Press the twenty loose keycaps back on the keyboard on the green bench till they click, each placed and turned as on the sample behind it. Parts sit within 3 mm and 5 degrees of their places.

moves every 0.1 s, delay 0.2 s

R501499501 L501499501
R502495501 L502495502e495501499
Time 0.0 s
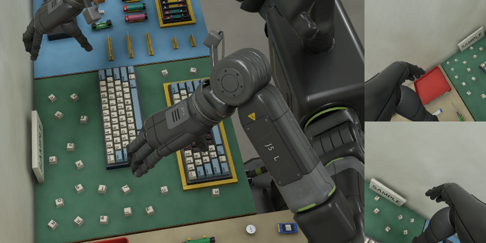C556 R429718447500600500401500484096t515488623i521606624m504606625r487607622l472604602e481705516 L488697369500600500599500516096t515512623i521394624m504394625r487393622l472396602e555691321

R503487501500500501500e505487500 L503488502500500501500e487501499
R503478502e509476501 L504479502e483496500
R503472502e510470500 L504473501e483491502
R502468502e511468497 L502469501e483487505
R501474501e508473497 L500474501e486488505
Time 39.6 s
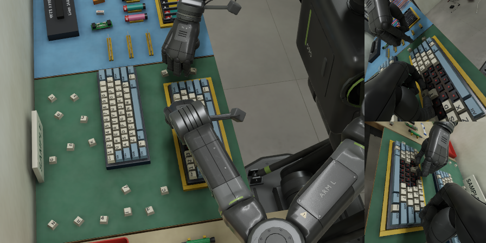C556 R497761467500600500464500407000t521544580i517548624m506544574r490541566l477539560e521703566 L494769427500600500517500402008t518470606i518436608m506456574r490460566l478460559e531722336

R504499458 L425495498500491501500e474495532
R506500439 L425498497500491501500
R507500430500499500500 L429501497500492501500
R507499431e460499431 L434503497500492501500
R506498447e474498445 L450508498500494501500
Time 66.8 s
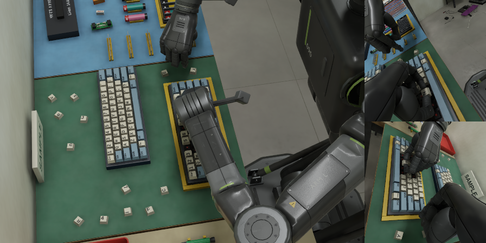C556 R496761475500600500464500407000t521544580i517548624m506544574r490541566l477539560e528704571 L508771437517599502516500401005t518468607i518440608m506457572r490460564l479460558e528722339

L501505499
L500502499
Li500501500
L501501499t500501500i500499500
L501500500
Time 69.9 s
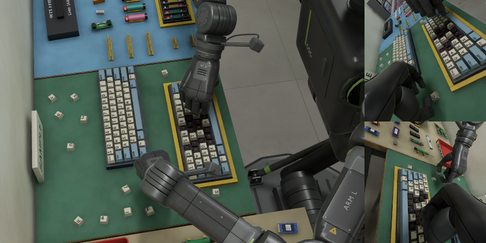C556 R507761438500600500464500407000t521544580i517548624m506544574r490541566l477539560e499701537 L482771394500600500524500403008t518470606i518436608m507457574r490460566l479461559e546720323

R501508501 L501507500
R502516501 L501514500
R502518500 L500519501
R501513500 L500516501
R501513501 L501513501
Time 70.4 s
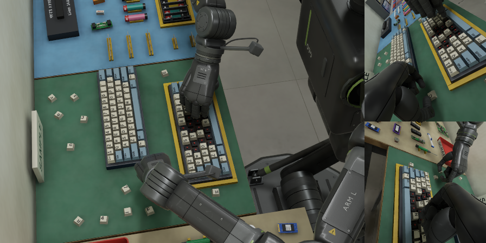C556 R507767438500600500464500407000t521544580i517548624m506544574r490541566l477539560e499705537 L482776394500600500524500403008t518470606i518436608m507457574r490460566l479461559e546722323

R501513501 L501508501t500497500i500503500
R501514502 L501505501t500495500i501505500
R502518503 Li501505500
R502518504 Li501505500
R503516505i499506502 Lt500502499i500502499
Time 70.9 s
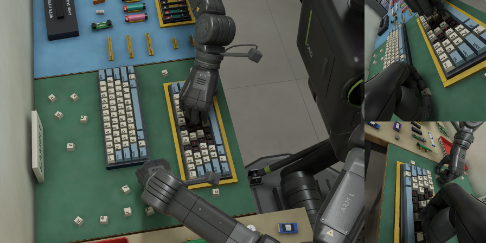C556 R506769437499600498464498407000t521544580i518542623m506544574r490541566l477539560e499708537 L483780394500600500524500403003t518467607i518439609m507457574r490460566l479461559e546724324

R503508506e500499499 Lm500500499r500500499l500500499
R504499506i499508503 Lt500501499
R503491505 Lt500498499i500501499
R501483504i499505502 Lt500498500m500500499r500499499
R499479507i499502501 L501496501
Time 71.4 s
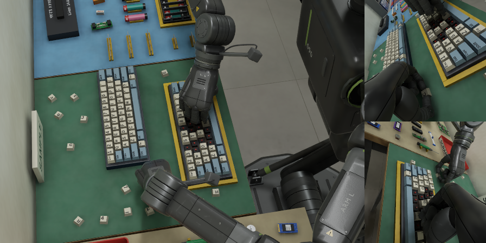C556 R507768438500600500464500407000t521544580i517549625m506544574r490541566l477539560e499706537 L482781394500600500524500403005t517469606i518441608m507457573r490460565l478461558e546724324

R496482514i500499500 L501495500
R489489531i500498499 L501490501i500502500
R483494547 L502485502
R480497557i500499500e542497556 L505476507
R481499556 L512472513500501500500
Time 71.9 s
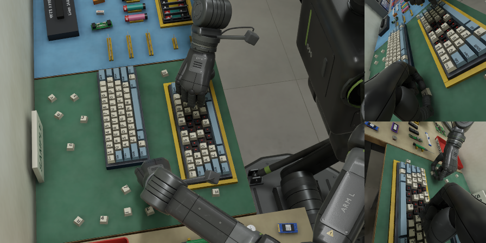C556 R503762449500600500464500407000t521544580i517546624m506544574r490541566l477539560e507701550 L482777394500600500524500403004t517468607i518441608m507457572r490459564l478461558e546722324

R486499541 L524473526500502500500e499486498
R492499524 L536480539500503500500
R497499510 L544489548500504500500
L546496549501504500500
L541502544501504500500
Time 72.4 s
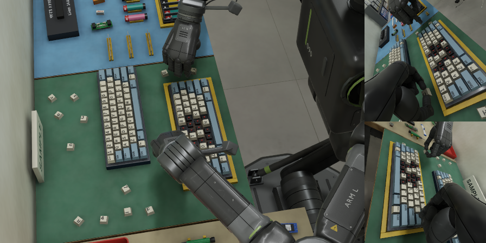C556 R497761467500600500464500407000t521544580i517548624m506544574r490541566l477539560e522702566 L496766408500600499520499402004t517468607i518441608m507457572r490459564l478461558e545717323

L533505534501503500500
L520506521
L509505509500501500500e495500504
L502503502
hold
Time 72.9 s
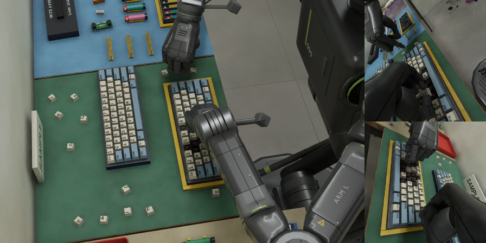C556 R497761468500600500464500407000t521544580i517548624m506544574r490541566l477539560e522702566 L510769423500600500516500401004t517468607i518441608m507457572r490459564l478461558e540719327

hold
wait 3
R501499499 L501500499
L501500498
hold
hold
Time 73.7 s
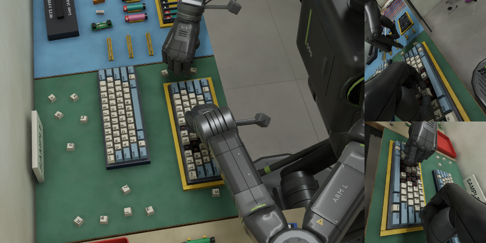C556 R497761467500600500464500407000t521544580i517548624m506544574r490541566l477539560e522702566 L510769423500600500516500401004t517468607i518441608m507457572r490459564l478461558e541719327

hold
L501504500500501500500
L501509500
L501510500500501500500
L500508500
L500505500
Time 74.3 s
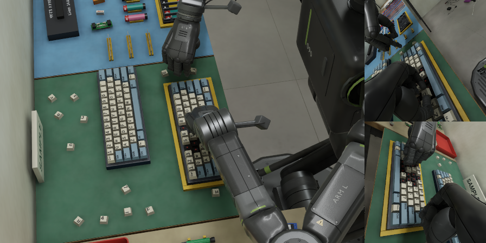C556 R497761467500600500464500407000t521544580i517548624m506544574r490541566l477539560e522702566 L510772423500600500515500401004t517468607i518441608m507457572r490459564l478461558e541721327

Li500501499
L501500500i500501500
L501500500t500501500i500499500
Lt500502500
L501499500t500503501i500498500
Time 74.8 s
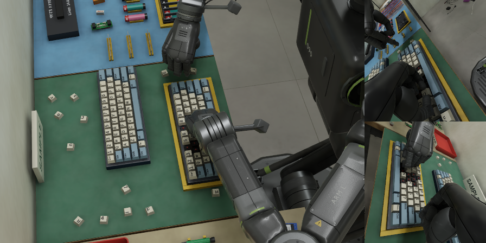C556 R497761467500600500464500407000t521544580i517548624m506544574r490541566l477539560e522702566 L510774423500600500514500401003t517467607i518440609m507457572r490459564l478461558e541721327

L501496500t500504501i500497500
L500494499
L500491499t500501500i499497500m500500501
R501499498 L498489496t500499499r500500501l500500501
R503499493 L489487485500498500500i500499499m500500502
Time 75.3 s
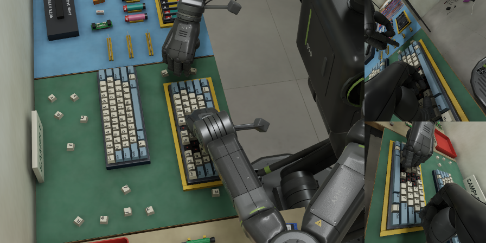C556 R497761467500600500464500407000t521544580i517548624m506544574r490541566l477539560e522702566 L510772423500600500514500401009t517472607i518437609m507457572r490459564l478461558e541721327

R505499485 L477488471500495500500r500500502
R511499467 L466490458500493500500t500499500
R516499451e460494455 L460493449500492500500
R519499439e454495441 L457496445500492500500
R520500436e457497432 L456498445500492500500
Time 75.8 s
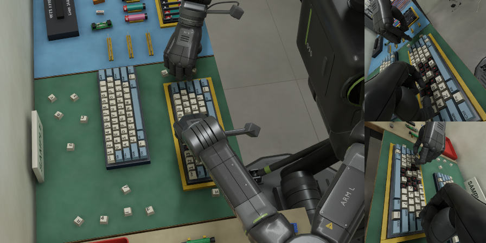C556 R500761458500600500464500407000t521544580i517548624m506544574r490541566l477539560e511700555 L499767411500600500521500402008t517470606i518436608m507457574r490459566l478461559e547718322

R520499438 L458501447500492500500
R519499444 L461504451500492500500
R514499460 L473509465500494500500
R509499476 L484512480499496501500
R504499491 L493509493
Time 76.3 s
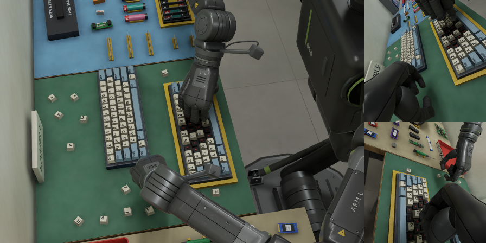C556 R508762428500600501464501407000t521544580i517548624m506544574r490541566l477539560e494701524 L477768384501600501535501406008t517470606i518436608m507457574r490459566l478461559e549718321

hold
hold
hold
R501499501
hold
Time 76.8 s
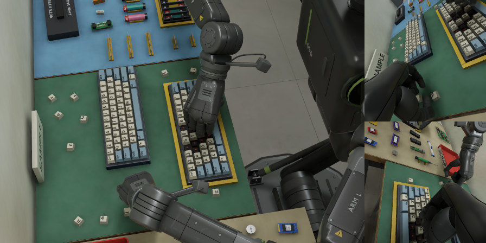C556 R509762423500600500464500407000t521544580i517548624m506544574r490541566l477539560e493701521 L474771381500600500537500407008t517470606i518436608m507457574r490459566l478461559e549719322

hold
R501499502 L501498502
R501499503
L501498502
L501499502
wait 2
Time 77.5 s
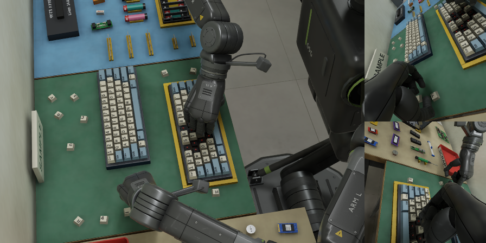C556 R510761424500600500464500407000t521544580i517548624m506544574r490541566l477539560e493701521 L474771381500600500537500407008t517470606i518436608m507457574r490459566l478461559e549719322

R501507501 L501506501
R501515501 L501513501
R501518501e498510498 L501518501e498505501
R500514501 L500517501e498504501
R500513501 L500513501500500500500
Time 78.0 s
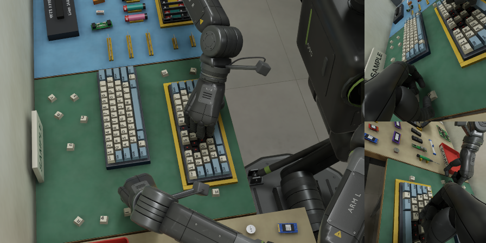C556 R510766424500600500464500407000t521544580i517548624m506544574r490541566l477539560e493704521 L474776381500600500537500407008t517470606i518436608m507457574r490459566l478461559e549721322

R501512501 L501508501t500498500i500503500
R502514502 L501504501t500496500i500505500
R502518503 L501502501t500496500
R503518504 Lt500497500i501505500
R504515505 L500500501t500502500i500501500
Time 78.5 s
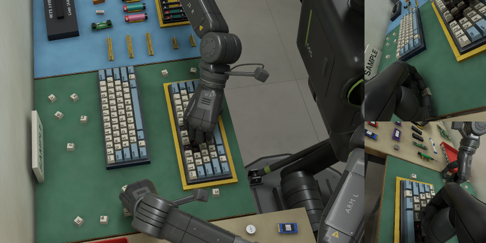C556 R509769423499600498464498407000t521544580i518542623m506544574r490541566l477539560e493707521 L475780381500600500537500407003t517467607i518440608m507457574r490459566l478461559e548722322

R504508506i499507503 Li500501499m500500499r500500499
R504499506i499508503 Lt500501499l501500499
R503490505i499509503 L500498501t500499499i500501499m500500498r500500498
R502483503i499508502 Li500501500
R500479507i499501500 L501496501
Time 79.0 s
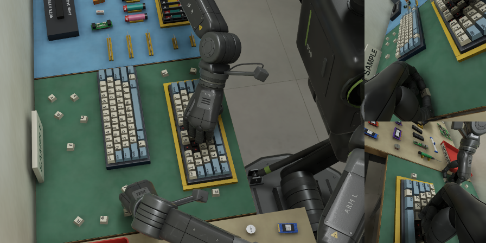C556 R509768424500600500464500407000t521544580i517549625m506544574r490541566l477539560e493706521 L474781381500600500537500407005t517469606i518440607m507457573r490459565l479461559e548723322

R497482516i500499500 L501495501
R491488533i500499500e512488539 L501490501l500499499
R485494550e522491556 L502484503500499500500
R482497561 L505476507500495500500
R482498562 L509471513500490500500
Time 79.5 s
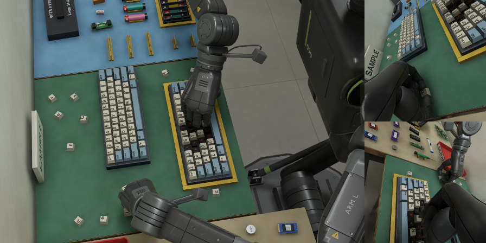C556 R506762436500600500464500407000t521544580i517548625m506544574r490541566l477539560e498700536 L474777381500600500538500407004t517468606i518440608m507457572r490459564l479460558e549721322

R485500555 L516476521499481499500
R487499545 L521483529499474500500
R489500538 L524489534500470500500
R492499527 L525493535501469500500
R495499516 L524496535501469500500
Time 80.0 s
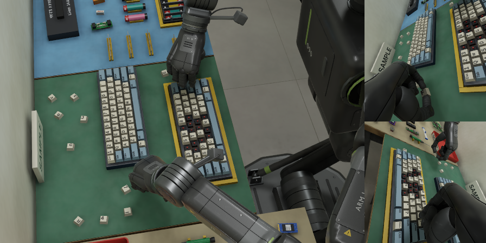C556 R499761462500600499464500407000t521544580i517547624m506544574r490541566l477539560e517701562 L483767392500600499567499425004t517468606i518440608m507457572r490459564l479460557e552715319

R497499510 L524499536501468500500
R498500506 L526500538500465500500
L528499542500462500500
L528499543500461500500
R500499500 L527502540500464500500
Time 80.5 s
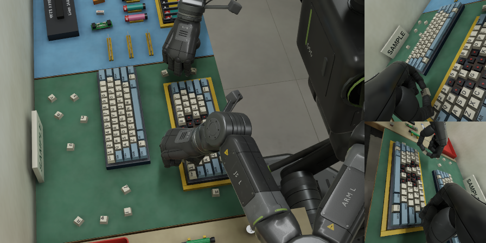C556 R497761467500600500464500407000t521544580i517547624m506544574r490541566l477539560e522702566 L496767411500600500597499474004t517468606i518440608m507457572r490459564l479460557e540719328

L523504532500470500500e453511558
L513505518500482500500e472500537
Re500496500 L505505506e488494516
hold
L501501499500500500500
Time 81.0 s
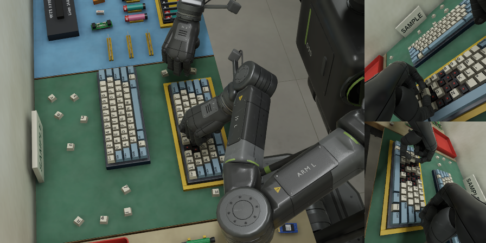C556 R497761468500600500464500407000t521544580i517547624m506544574r490541566l477539560e522701566 L505768424500600500599500515004t517468606i518440608m507457572r490459564l479460557e521723349

L501499499
hold
hold
hold
hold
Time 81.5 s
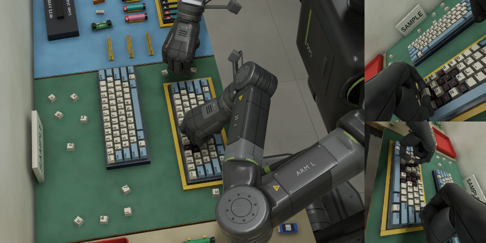C556 R497761468500600500464500407000t521544580i517547624m506544574r490541566l477539560e522701566 L505769424500600500599500515004t517468606i518440608m507457572r490459564l479460557e521723349

R501499498 L500500498
hold
hold
L501499499
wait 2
L501504499500499500500
L501509500
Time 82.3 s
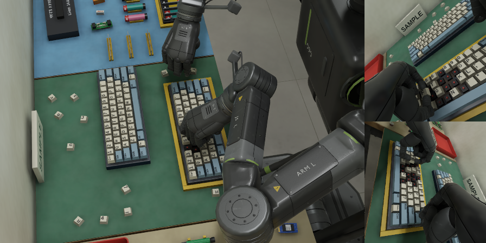C556 R497761467500600500464500407000t521544580i517547624m506544574r490541566l477539560e521701565 L505769424500600500599500515004t517468606i518440608m507457572r490459564l479460557e521723349

L502511500500499500500
L501509500500499500500
L501506500
hold
L501501499i500501500
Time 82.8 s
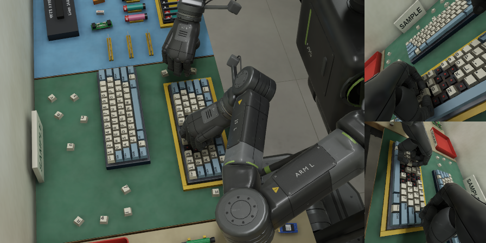C556 R497761467500600500464500407000t521544580i517547624m506544574r490541566l477539560e521701565 L505773424500600500599500517004t517468606i518440608m507457572r490459564l479460557e522726350

Lt500501500i500499500
L501500499
L501499499t500503501i500498500
L501497500t500504501i500497500
L501495500t500502501i500498500
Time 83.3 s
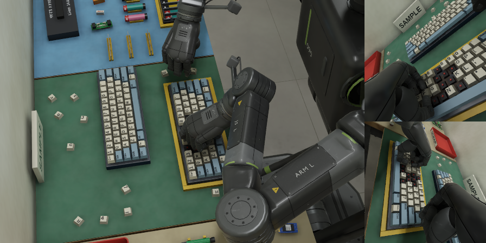C556 R497761467500600500464500407000t521544580i517547624m506544574r490541566l477539560e521701565 L505774424500600500599500517005t517469606i518439608m507457572r490459564l479460557e522726349

L500491499i500498500
L498488497500501500500t500499500m500500501r500500501l500500501
L487487489500505500500m500500502
L473487479500509500500r500500502e518481470
L459489468500514500500l500500501e529479459
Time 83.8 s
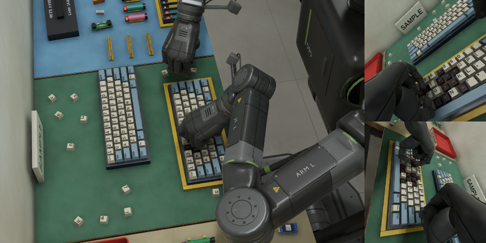C556 R497761467500600500464500407000t521544580i517547624m506544574r490541566l477539560e521701565 L503770423500600500599500514009t517471607i518436608m507457573r490459565l479460558e523723347

R501499498 L449491461501517500500e534482459
R502500491 L445495457501519500500e534488464
R504499480 L444498457500519501500l500501501e527491474
R508499459 L443499457500520501500
R512499438 L442500456500520501500
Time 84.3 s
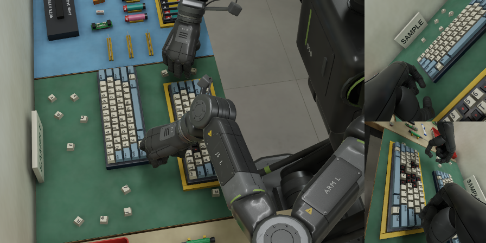C556 R498761464500600500464500407000t521544580i517547624m506544574r490541566l477539560e518700563 L478766405501600500599499486009t517470607i518436608m507457574r490459566l478461559e537715330

R516500425 L441499456501520501500
R517499422e455498418 L442499456501519501500
R514499439e471497432 L445501459500519501500
R510498460 L448503462500518501500
R505498482 L460507472500514501500
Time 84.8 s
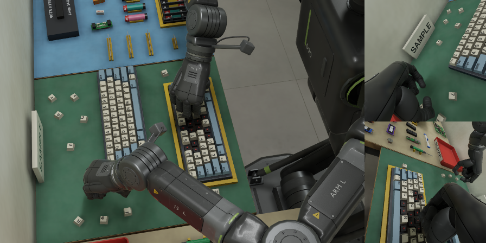C556 R503762430501600501464501407000t521544580i517547624m506544574r490541566l477539560e496699529 L448767383501600500589499454009t517470607i518436608m507457574r490459566l478461560e535714331

R502499494 L474512483500509501500
L488511493499505501500
hold
R502499501
L501499501500500500500
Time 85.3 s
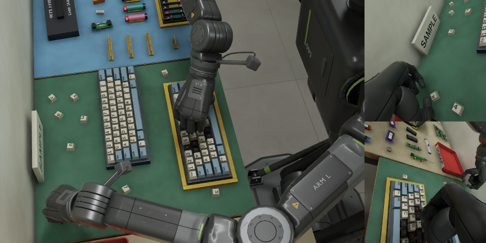C556 R504761425500600500464500407000t521544580i517547624m506544574r490541566l477539560e494699523 L435771375500600500581500441009t517470607i518436608m507457574r490459566l478461560e528719338

hold
hold
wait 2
R501499502 L501498502
R500499503 L501497502
hold
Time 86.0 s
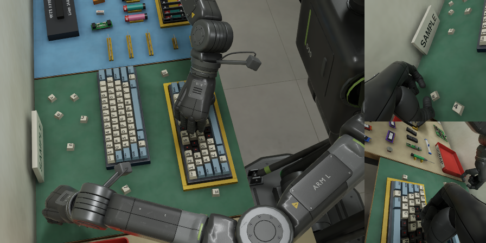C556 R504761425500600500464500407000t521544580i517547624m506544574r490541566l477539560e494699524 L435771375500600500581500441009t517470607i518436608m507457574r490459566l478461560e528719339

hold
hold
R501508501 L501506501
R502516501 L500514501
R502518501 L500519501500499500500
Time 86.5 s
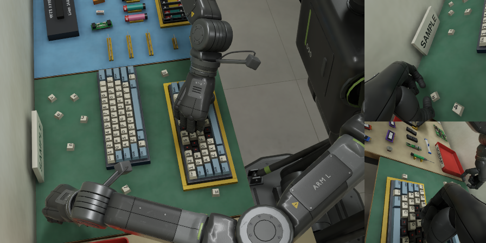C556 R504762426500600500464500407000t521544580i517547624m506544574r490541566l477539560e494700524 L435772375500600500581500441009t517470607i518436608m507457574r490459566l478461560e528719339

R501513500 L500517501
R500512501 L501512501
R501513501 L502508501t500497500i500503500
R501514502 L501504500t500495500i500505500
R501517503 L500502500i500505500
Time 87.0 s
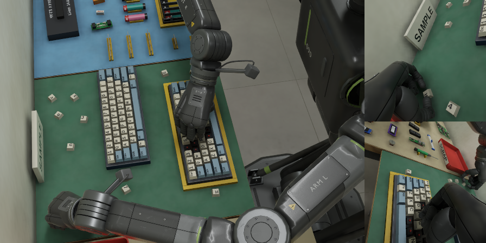C556 R504769425500600499464499407000t521544580i518546624m506544574r490541566l477539560e494705524 L435780375500600500581500442008t518470607i518436608m507457574r490459566l478461560e528723340

R502517504i499503501 Li501506500
R502516504i499503501 Lt500502499i500501499
R503508505i499507502 Lm500500499r500500499l501500499
R503499505i499508503
R502491504i499508503e500488501 Lt500499499i500502499m500500498r500500498l501499498
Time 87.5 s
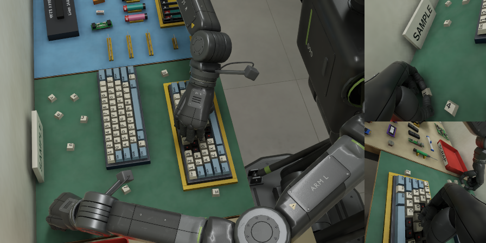C556 R504769425500600499464499407000t521543581i518544623m506544574r490541566l477539560e494706524 L435780375500600500581500441004t517469607i518441608m507457574r490459566l478461560e528724340

R501483504 Le500496499
R500479511i500501500 L502496501
R497481523i500498499 L502494501t500499500
R492489546 L502491502
R487494566i499502501 L502484502
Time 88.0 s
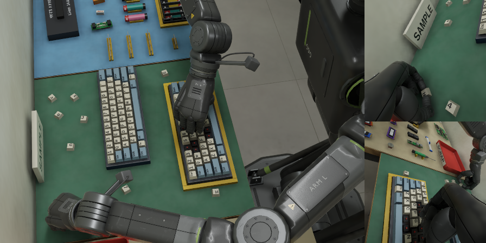C556 R504763430500600500464500407000t521544580i518547624m506544574r490541566l477539560e496700529 L435780375500600500581500442004t517468606i518440608m507457572r490459564l479460558e528723340

R485497577i500502501 L508476507500503500500
R486498575e554501573 L518470515500506500500
R491499557e545501550 L536473528500512500500
R494499535 L552480538500518500500
R497499515501499500500 L560489544500521500500e519495482
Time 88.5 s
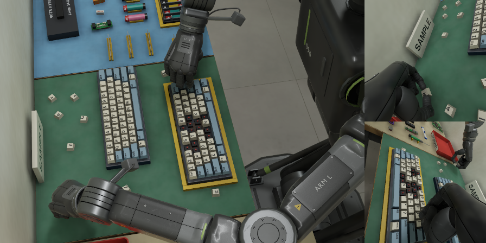C556 R498761463500600499464499407000t521544580i518548624m506544574r490541566l477539560e518700563 L442769381500600500576500435004t518468607i518441608m507457572r490459564l479460558e532718335

R499500505 L562496546500522499500e515498487
L563500548500523499500e511499491
L564500549501523499500
L565500549501523499500
L563500547500522499500
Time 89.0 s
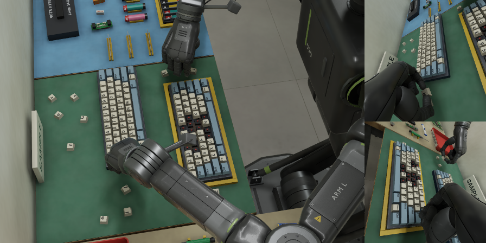C556 R497761468500600500465500406000t521544580i518548625m506544574r490541566l477539560e522701566 L474766404499600500546500411004t518468607i518441608m507457572r490459564l479460558e539717328

L558502544500520499500e494503505
L548504537501517499500e492503507
L531506523501511499500
L513506510
L504504502500501500500
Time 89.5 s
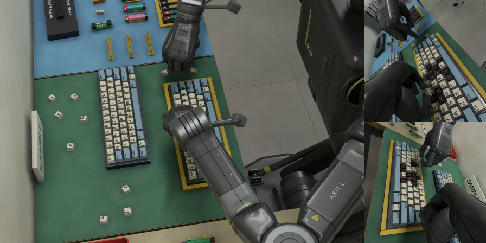C556 R497761468500600500465500407000t521544580i518548625m506544574r490541566l477539560e522700566 L500768422500600500517500401004t518468607i518441608m507457572r490459564l479460558e537719330

hold
hold
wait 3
R501499499 L500500499
hold
hold
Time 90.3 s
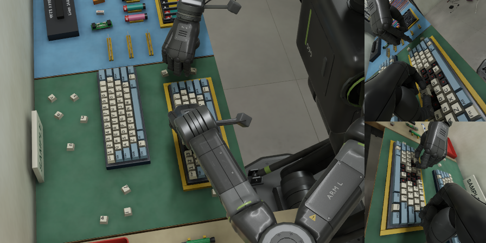C556 R497761468500600500465500407000t521544580i518548625m506544574r490541566l477539560e522700566 L500769423500600500516500401004t518468607i518441608m507457572r490459564l479460558e537719330

R501499499 L501499499
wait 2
L501504500500501500500
L501509500
L501511500500501500500
L501508500
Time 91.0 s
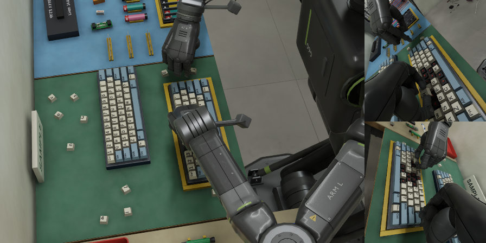C556 R497761467500600500465500407000t521544580i518548625m506544574r490541566l477539560e522700565 L500770423500600500515500401004t518468607i518441608m507457572r490459564l479460558e537720330

L501504500
Li500501500
L500500500
Lt500501500i500499500
Lt500502500i500498500
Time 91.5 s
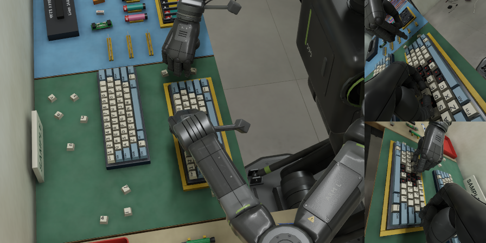C556 R497761467500600500465500407000t521544580i518548625m506544574r490541566l477539560e521700565 L500773423500600500515500401004t518468607i518441608m507457572r490459564l479460558e537722330

L501499499t500503501i500497500
L501497500t500503500i499496500
L501494500t500501500i499498500
L500491499t500499499i500498500m500500501r500500501l500500501
L499488497500497500500i500499500
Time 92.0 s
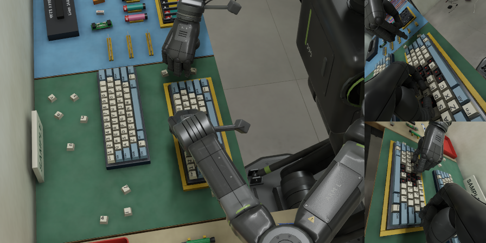C556 R497761467500600500465500407000t521544580i518548625m506544574r490541566l477539560e522700565 L500773423500600500515500401009t518471607i518437608m507457572r490459564l479460558e537721330

L491487488500488500500m500500502
L482488478500476500500r500500501l500501501
L472490466500464500500
R501499498 L467493459500457500500e520490484
R502499489 L463495455500453501500
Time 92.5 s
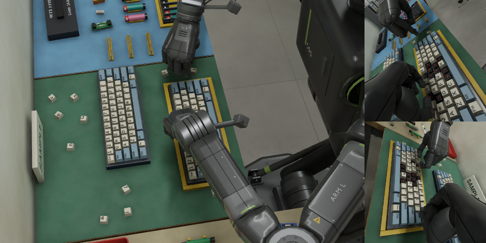C556 R497761467500600500465500406000t521544580i518548625m506544574r490541566l477539560e522700565 L495768417500600500536500407008t518470606i518436608m507457574r490459565l479461559e542718326

R503499476 L462497454500452501500
R504499453 L463499455500452500500
R505499432e449492437 L463501455500452500500
R507500420 L463502456500453500500
R508500421 L466505459499457500500
